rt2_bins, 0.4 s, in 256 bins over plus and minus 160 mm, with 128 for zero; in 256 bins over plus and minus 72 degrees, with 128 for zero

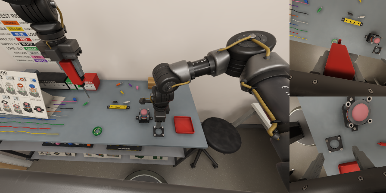R 422 -42 986, 0 0 -100, 100 5 0, 70. L 459 310 1247, -1 1 -100, 4 -100 -1, 42. Base. Camera 127 5 1518, 65 5 -76, 7 -100 0

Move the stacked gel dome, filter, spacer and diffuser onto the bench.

0 168 173 125 128 128 127 93 128 128 128 128 128 128 181 128 128 128
